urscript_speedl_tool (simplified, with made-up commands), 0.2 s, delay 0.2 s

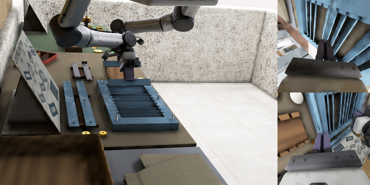R -34 495 1699, 17 75 -64, 20 -66 -73, 5. L 6 506 1475, 17 76 -63, -20 65 73, 5. Base. Camera 1412, 3 36 93, 100 -9 0

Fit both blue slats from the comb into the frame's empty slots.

right: speedl(in_tool([0.000, 0.000, 0.000, 0.00, 0.00, 0.00]), a=5)
right: rq_move(255)
left: speedl(in_tool([0.000, 0.000, 0.000, 0.00, 0.00, 0.00]), a=5)
left: rq_move(255)
set_base([-0.053, 0.013, -0.08])
